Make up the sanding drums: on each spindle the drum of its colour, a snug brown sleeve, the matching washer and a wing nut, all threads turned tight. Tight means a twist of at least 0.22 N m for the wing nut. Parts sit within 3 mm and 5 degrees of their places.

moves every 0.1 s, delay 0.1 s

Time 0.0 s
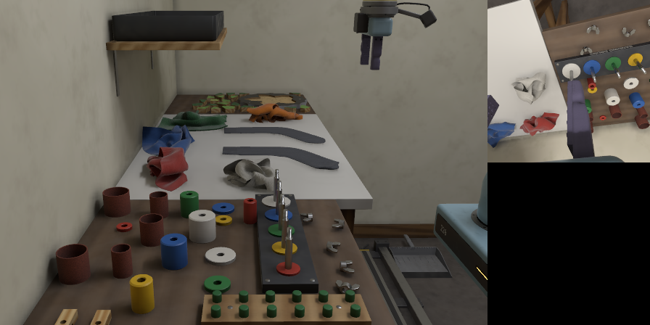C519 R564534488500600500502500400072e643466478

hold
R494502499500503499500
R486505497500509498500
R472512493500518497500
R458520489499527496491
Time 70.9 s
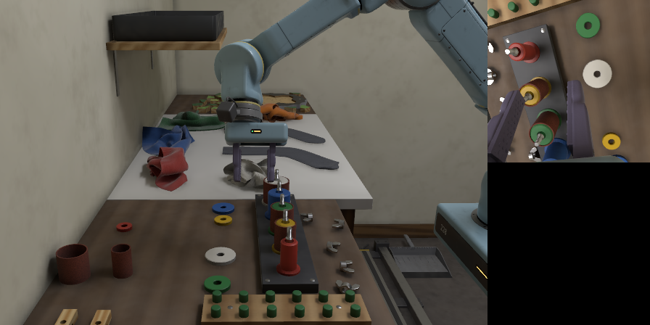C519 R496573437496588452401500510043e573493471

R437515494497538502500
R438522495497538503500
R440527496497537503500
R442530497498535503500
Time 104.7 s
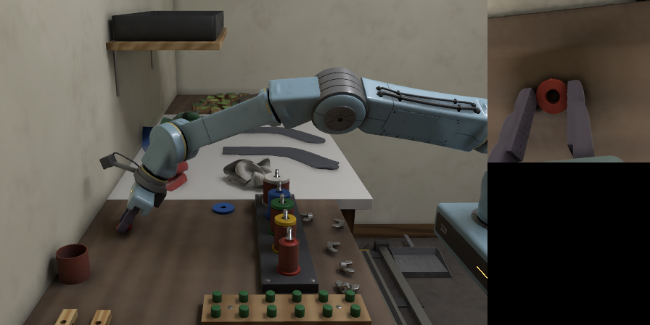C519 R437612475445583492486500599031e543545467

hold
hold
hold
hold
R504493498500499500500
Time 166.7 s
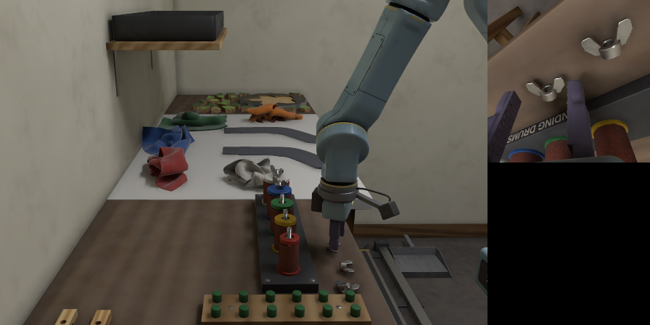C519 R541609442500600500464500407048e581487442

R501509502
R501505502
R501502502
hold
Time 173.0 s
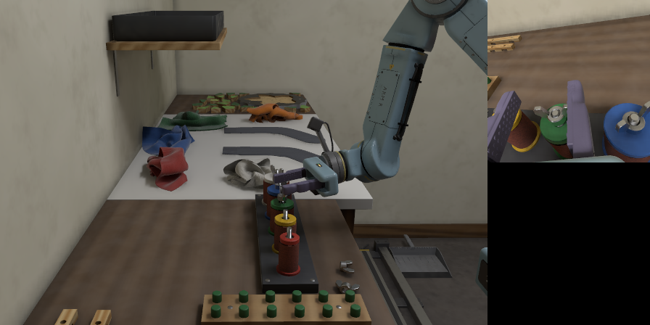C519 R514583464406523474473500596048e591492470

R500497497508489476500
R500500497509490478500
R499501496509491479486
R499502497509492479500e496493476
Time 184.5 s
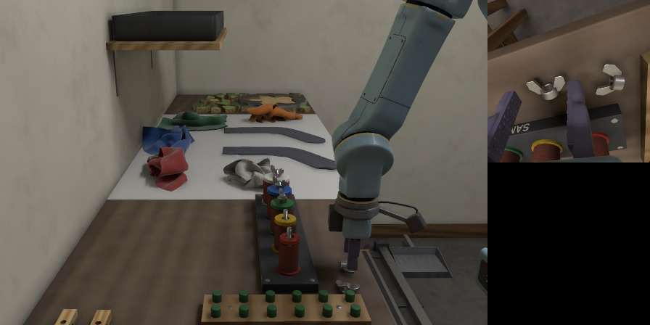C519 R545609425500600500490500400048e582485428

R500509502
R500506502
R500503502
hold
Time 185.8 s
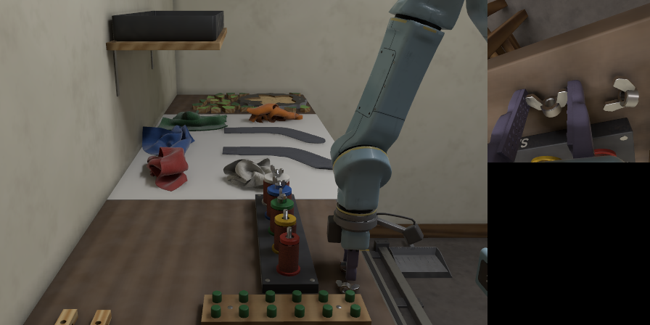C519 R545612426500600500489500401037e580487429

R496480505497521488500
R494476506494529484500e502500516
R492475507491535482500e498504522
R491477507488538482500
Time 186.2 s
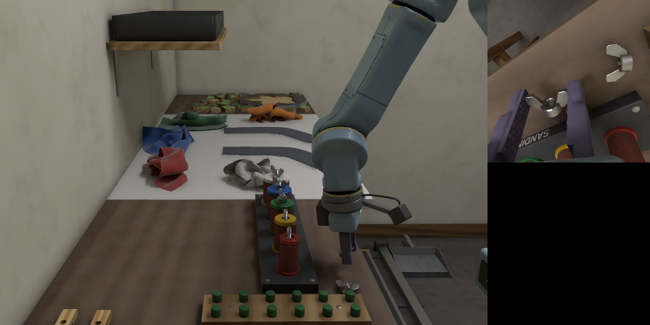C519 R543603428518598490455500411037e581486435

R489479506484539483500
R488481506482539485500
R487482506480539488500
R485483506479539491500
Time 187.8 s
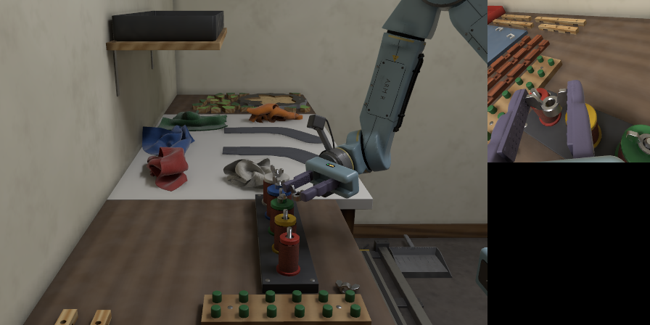C519 R517580444412510454454500589037e582497467

R496510507498516507500
R499507503499508504500
hold
hold
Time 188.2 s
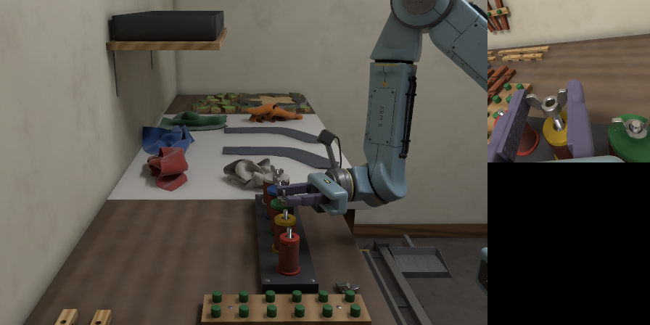C519 R515583446404500473473500596037e578502469

hold
hold
R500501499
R501503499
R501505499
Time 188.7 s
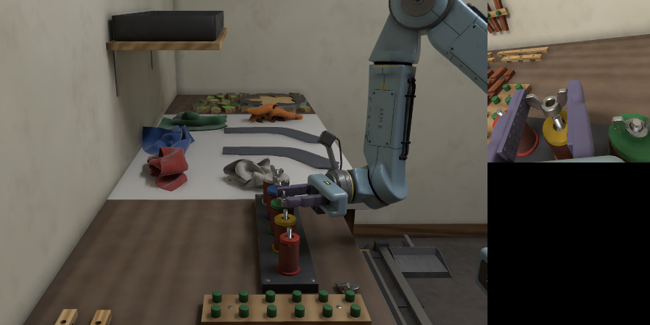C519 R515583446404500473473500596037e577503470

R500505500
R499505500
R500504500
R500504500
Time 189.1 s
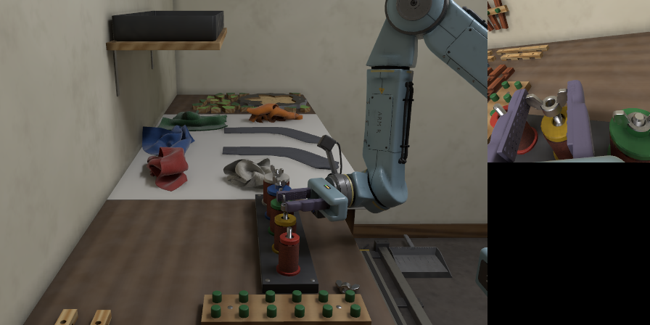C519 R515585446404500473473500596037e576505471

R500505500
R500505500
R500505500
hold
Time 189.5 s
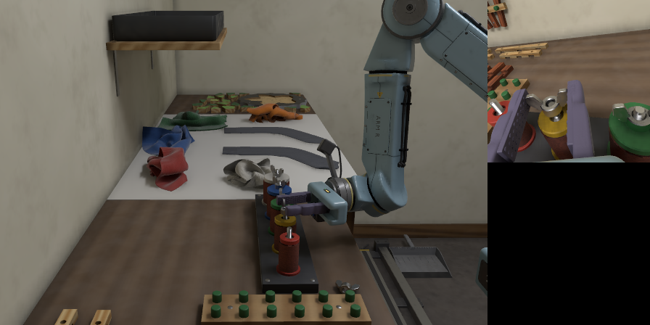C519 R515587446404500474474500596037e575507472

hold
R500500499500499500511
R500500500
R500498501
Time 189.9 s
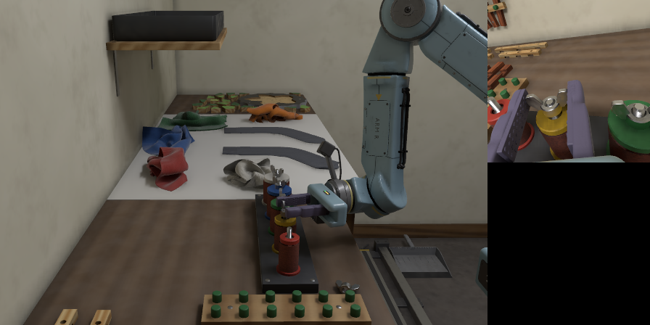C519 R515588446404499473473500596045e575507472

R500495501500500499500
R499488500501496496500
R499483499503491492500
R499483497506485485500e521461467
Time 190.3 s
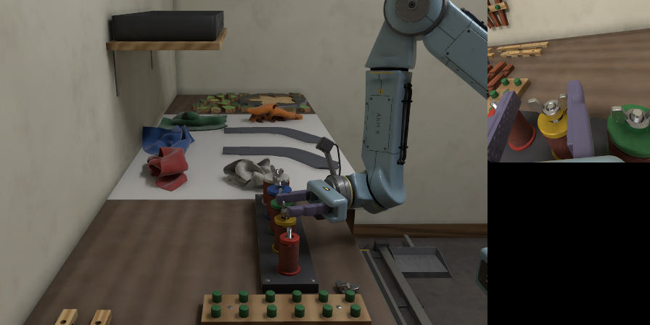C519 R515584446405504469469500595048e579500468

R499486495509481480500e523461462
R499490494512481478500
R500495496514483477500
R500497496515483477486
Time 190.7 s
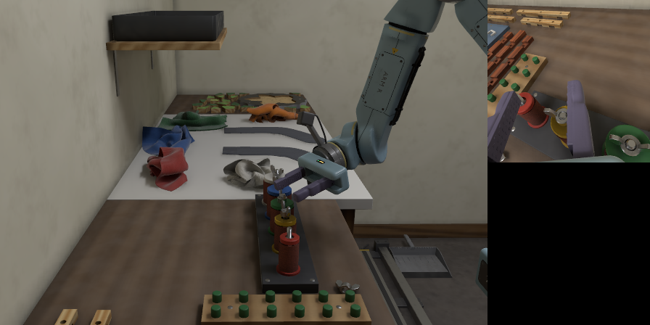C519 R514579444422536448444499583048e588486454

R500499496517486478500
R500502497519490478500
R500502495520491479500
R500504496520495478500
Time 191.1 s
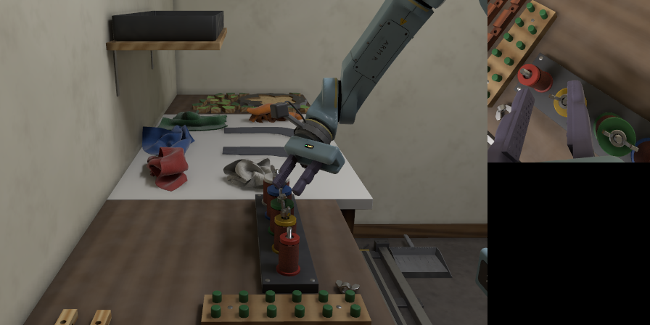C519 R514579443450571450429499570034e590482443

R500506497522499477500
R500507496522503478500
R500508496521507479500
R500509497520510479500
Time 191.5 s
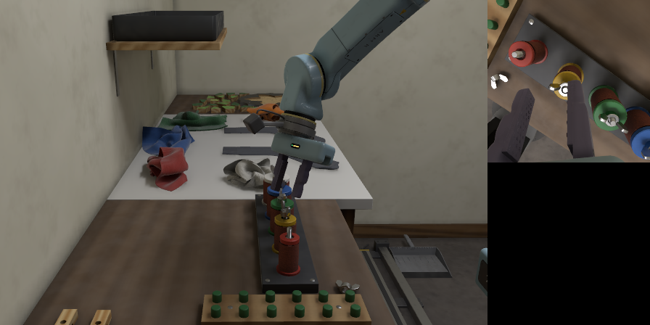C519 R514581441477595477428500570034e585483425

R500508497516510482500
R501506497511508487500
R501504499506505492500
R501502499
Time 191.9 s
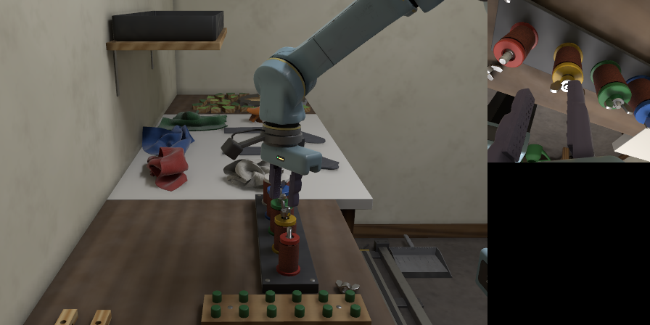C519 R514583440499600500438499578034e578489414

hold
hold
hold
hold
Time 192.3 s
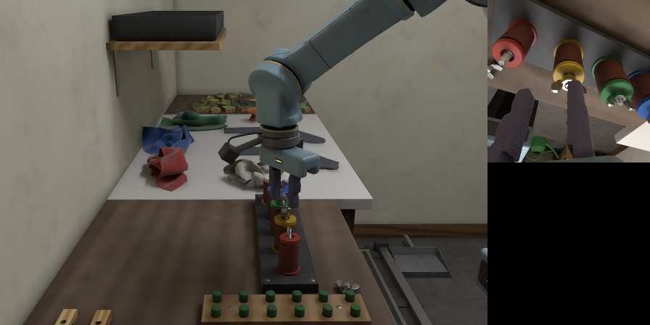C519 R514583440500600501438500579034e578489414

R500505499
R499510499
R499512502
R501511506
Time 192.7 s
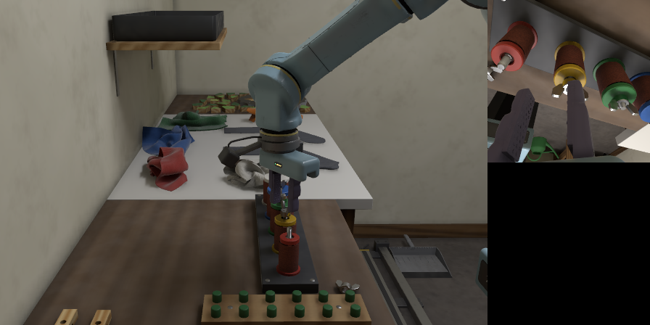C519 R514586440500600500438500579034e577490414

R507507512499497500500
R514502517499495500500
R521500511500494500500
R525500500500494500500
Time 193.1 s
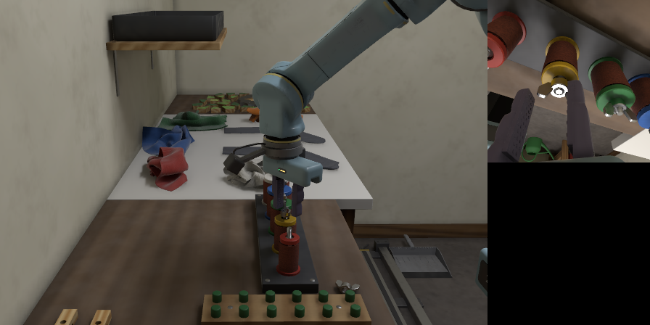C519 R518589446500600500435500576034e578488417

R519500485500493500500
R508500476500494500500
R492500475500494500500
R479500481500494500500
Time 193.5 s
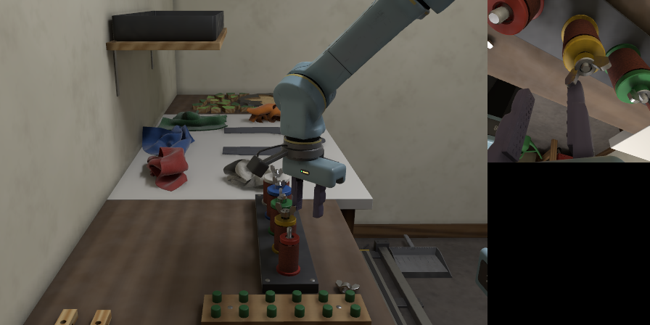C519 R524589439500600500428500569034e582486414

R474500495500493500500
R477500509500493500500
R488500523500494500500
R501500527500494500500
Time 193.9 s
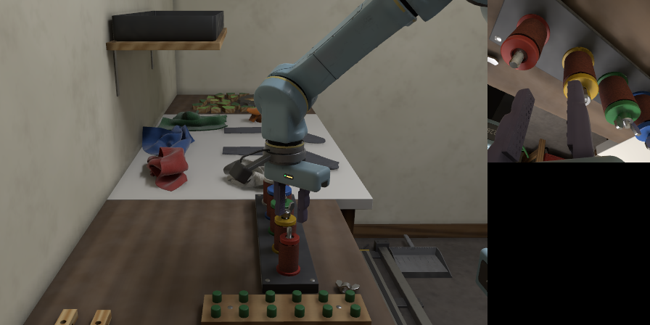C519 R515589438500600500422500562034e577489415

R515500522500494500500
R524500513500494500500
R525500497500494500500
R519500483500494500500
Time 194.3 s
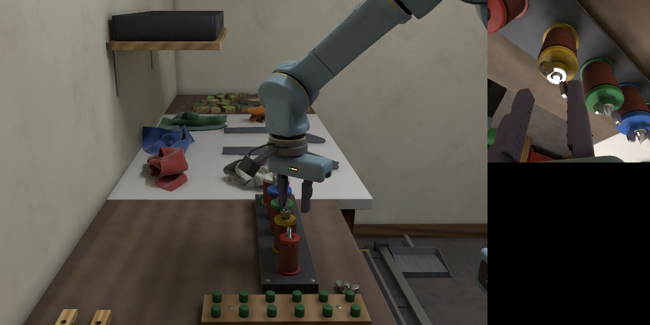C519 R521589446500600500416500554034e581486420

R505501474500493500500
R491501473500493500500
R479500483500494500500
R475500496500494500500
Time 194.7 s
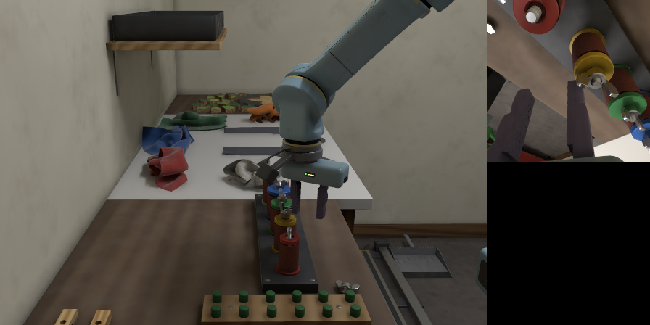C519 R521589437500600500411500545034e581487416

R479500513500494500500
R489500523500494500500
R503500527500494500500
R516501523500494500500
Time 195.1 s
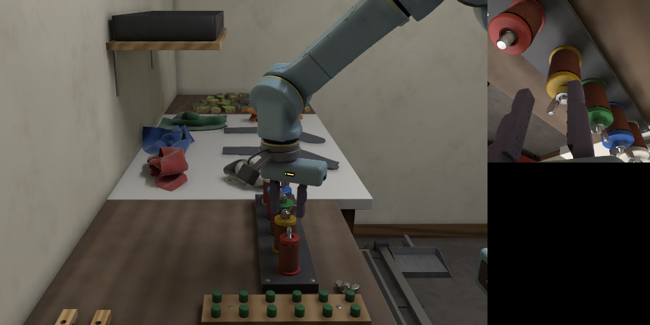C519 R515589442500600500407500537034e577489421

R524501510500494500500
R525500495500493500500
R517500481500494500500
R505500473500494500500
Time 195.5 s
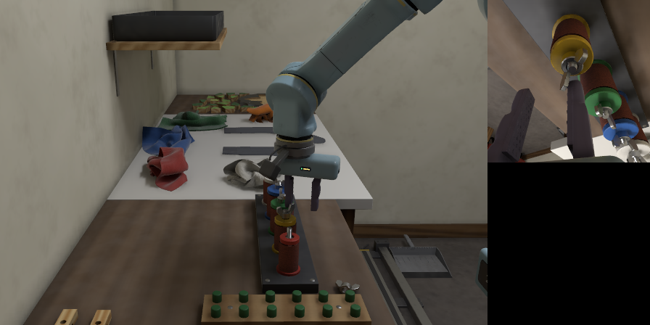C519 R524589445500600500404500528034e583485422

R490500475500493499500
R479500483500493500500
R475500500500494500500
R479500515500494500500
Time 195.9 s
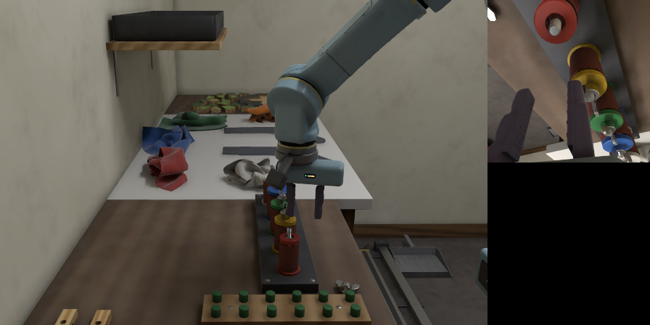C519 R519589436500600500402500518034e579487419

R490500525500494500500
R504501527500494500500
R517501521500494500500
R525500509500494500500
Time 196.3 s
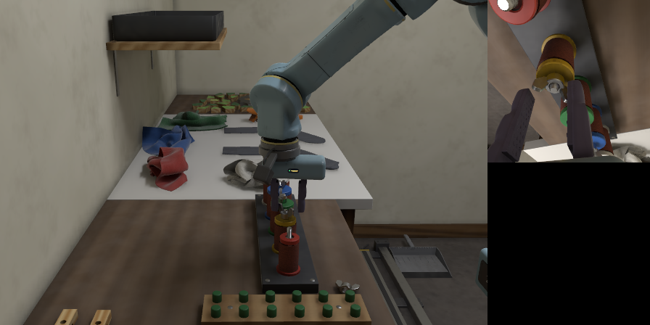C519 R515589445500600500401500510034e577489424

R524500492500494500500
R517500479500494500500
R502500473500493500500
R488500475500494500500
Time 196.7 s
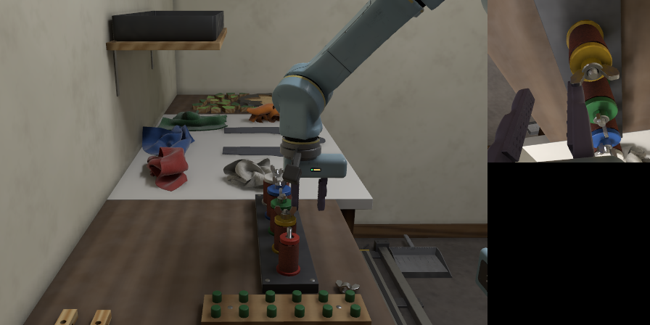C519 R524590443500600500400500501034e583484424

R479501488500494500500
R477500503500494500500
R482500512500494500500
R491500513500494500500
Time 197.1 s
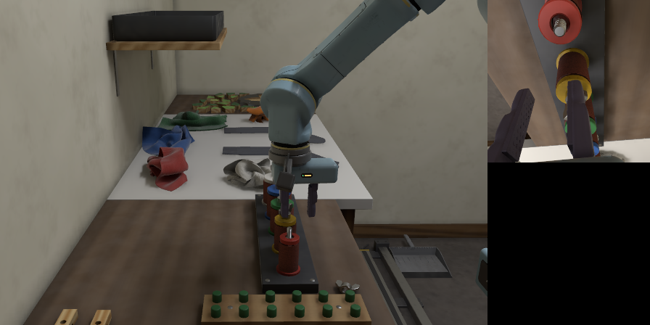C519 R516589438500600500400500490034e578488423

R498500510500496500500
hold
hold
hold
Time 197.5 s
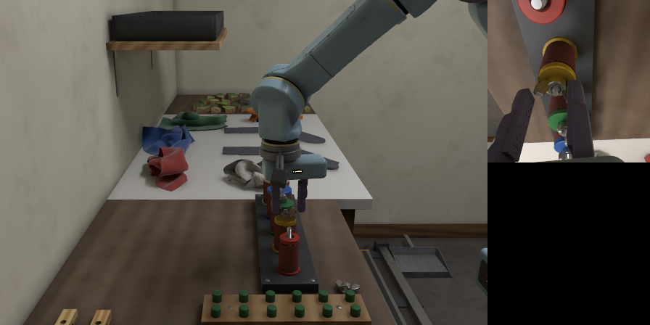C519 R515590441500600500401500486034e578488424

R501500502500509500487
R502500503500519500500
R502500503500525500500
R502500502500528500500
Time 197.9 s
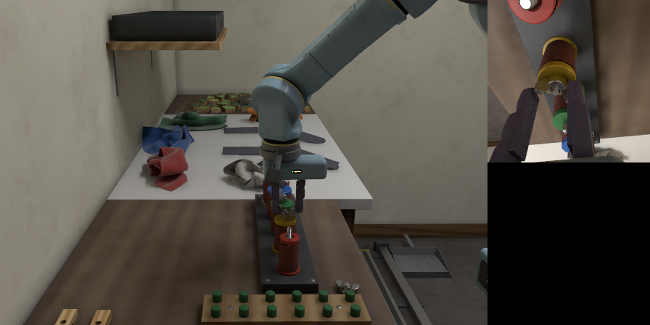C519 R515590442500600500400500504022e578489423

R501500501500524500500
R501500501500520500500
R501500501500518500497
R501500501500517500500
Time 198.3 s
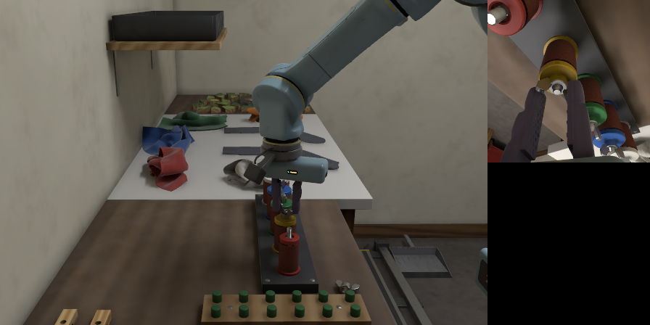C519 R515590443500600500407500537023e577489420

R501500500500514500500
R501500500500510500500
R501500500500507500500
hold
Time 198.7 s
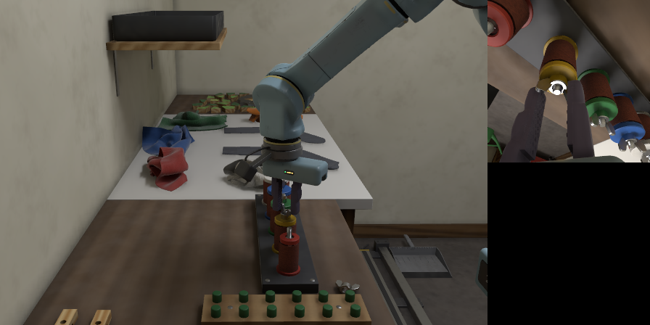C519 R516590444500600500414500552023e577490418

hold
R501500499500497500510
R500500500500492500506
R500497501
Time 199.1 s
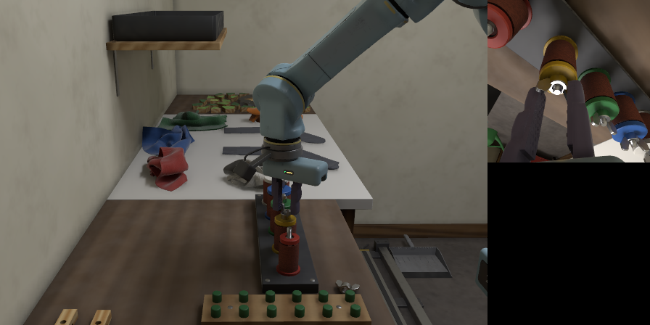C519 R516590443499600500413499549024e577489419

R499492501500498499500
R500483500500496500500
R502476498500492500500
R506478494500481500500
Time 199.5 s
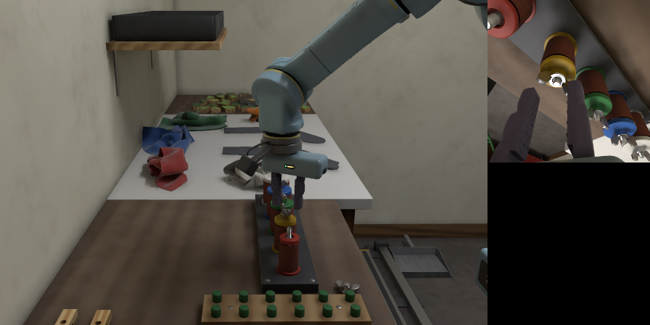C519 R516584444500600500410500543029e580487419

R510486490500469500500
R514496487500461500500
R515504486500457500519
R516508485500454500500
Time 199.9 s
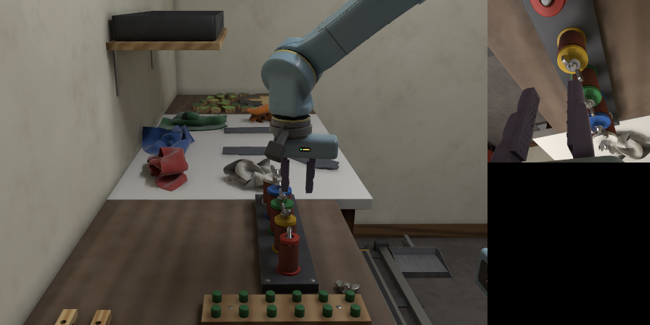C519 R520579440500600500400500504029e585483421

R516509486500454500500
R516509485500453500500
R516510485501454500500
R516511485501454500500
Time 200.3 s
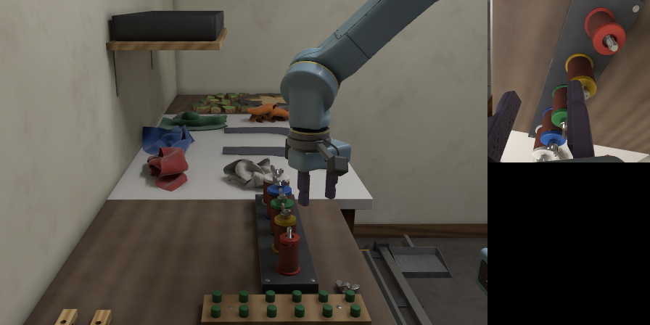C519 R527583433500600500421499438048e590480424

R516511486500454499500
R516512486500454499500
R516513485500454500500
R516514485500455500500
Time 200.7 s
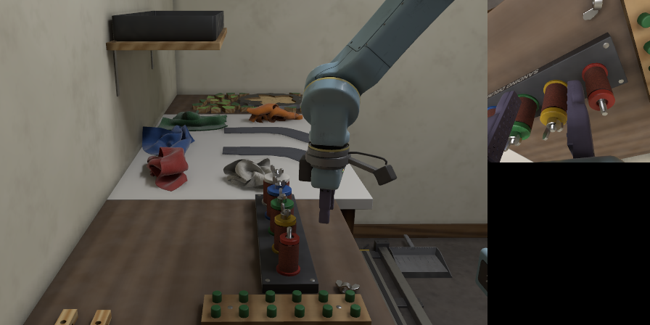C519 R534589426500600500488500401048e592479427

R516514486500454500500
R516515486500454500500
R516517486500454500500
R515520486500457500500
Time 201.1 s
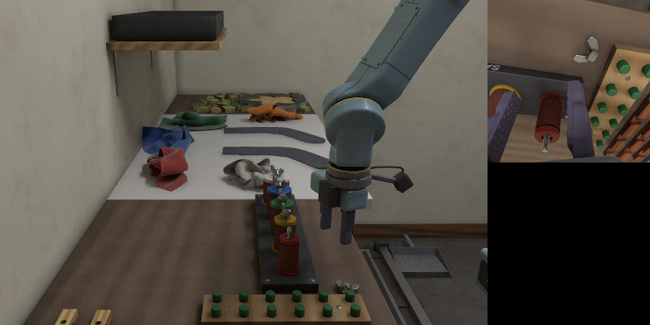C519 R542595420500600500555500417048e591480430

R514522487500460500500
R510519491500470500500
R506514495500482500500
R503507497500492500500
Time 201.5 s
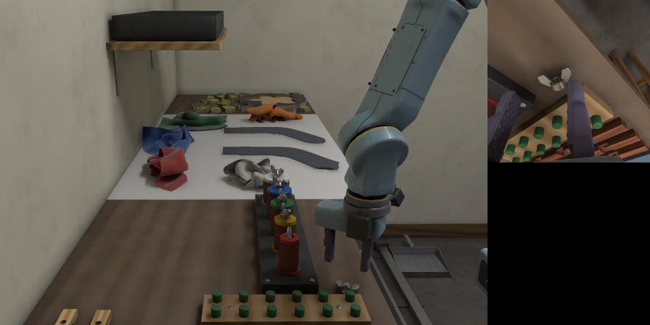C519 R547604415500600500590500456048e586483430

hold
R500500500500500500500
hold
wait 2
R500502500
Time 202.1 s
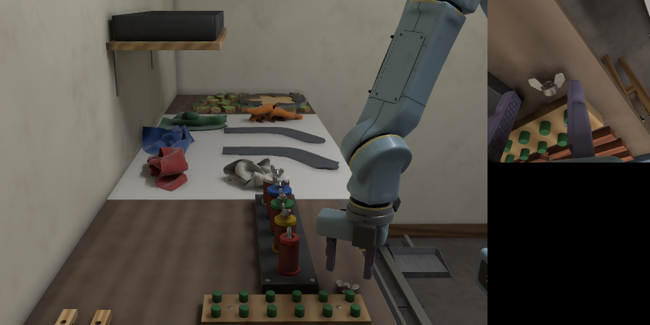C519 R547605415500600500592500460048e586483430

R499506500
R499512499
R499515499500501500500
R498514500
